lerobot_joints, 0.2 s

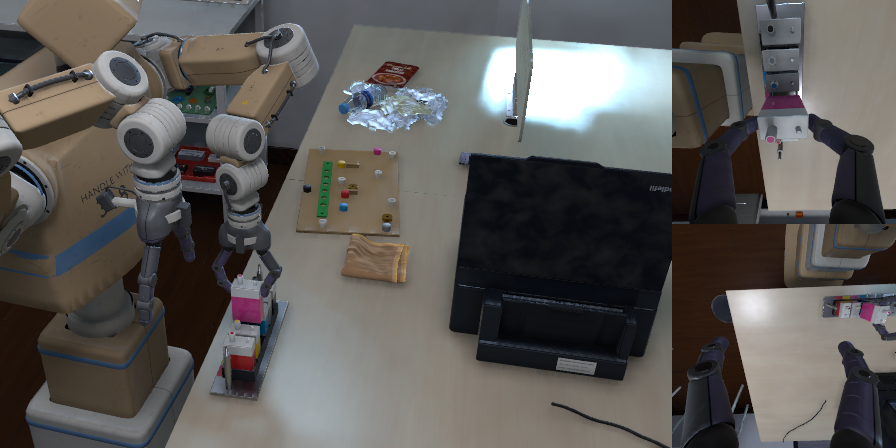R joints 153 36 -113 126 -74 48 86, 281 -248 385, 0 0 -100, 0 100 0, 126, tips 0 -74 146, 0 74 147. L joints 107 -4 -108 110 -67 8 28, 285 46 159, 0 0 -100, 100 9 0, 48, tips 0 32 146, 0 -33 146. Torso joints 504. Base. Camera 724 -1097 1094, -20 81 -55, 97 25 2
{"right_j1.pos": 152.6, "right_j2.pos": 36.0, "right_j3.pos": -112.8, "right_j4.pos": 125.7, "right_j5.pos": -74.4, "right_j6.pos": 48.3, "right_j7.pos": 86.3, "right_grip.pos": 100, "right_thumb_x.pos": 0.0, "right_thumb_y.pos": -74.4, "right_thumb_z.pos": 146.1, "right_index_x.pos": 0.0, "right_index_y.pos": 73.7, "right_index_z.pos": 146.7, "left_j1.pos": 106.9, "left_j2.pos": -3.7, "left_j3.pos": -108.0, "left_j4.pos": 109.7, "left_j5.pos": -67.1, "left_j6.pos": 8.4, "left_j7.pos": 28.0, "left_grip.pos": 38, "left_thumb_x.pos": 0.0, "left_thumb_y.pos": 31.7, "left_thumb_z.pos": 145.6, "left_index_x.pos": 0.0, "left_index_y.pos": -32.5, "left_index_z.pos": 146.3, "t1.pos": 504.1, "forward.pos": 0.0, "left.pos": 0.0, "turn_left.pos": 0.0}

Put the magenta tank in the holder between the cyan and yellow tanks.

{"right_j1.pos": 152.6, "right_j2.pos": 36.0, "right_j3.pos": -112.8, "right_j4.pos": 125.7, "right_j5.pos": -74.4, "right_j6.pos": 48.3, "right_j7.pos": 86.3, "right_grip.pos": 100, "right_thumb_x.pos": 0.0, "right_thumb_y.pos": -74.4, "right_thumb_z.pos": 146.1, "right_index_x.pos": 0.0, "right_index_y.pos": 73.6, "right_index_z.pos": 146.8, "left_j1.pos": 103.8, "left_j2.pos": -4.4, "left_j3.pos": -110.4, "left_j4.pos": 108.4, "left_j5.pos": -66.0, "left_j6.pos": 5.2, "left_j7.pos": 27.1, "left_grip.pos": 26, "left_thumb_x.pos": 0.0, "left_thumb_y.pos": 12.1, "left_thumb_z.pos": 140.0, "left_index_x.pos": 0.0, "left_index_y.pos": -2.5, "left_index_z.pos": 136.6, "t1.pos": 504.1, "forward.pos": 0.0, "left.pos": -0.1, "turn_left.pos": 0.0}
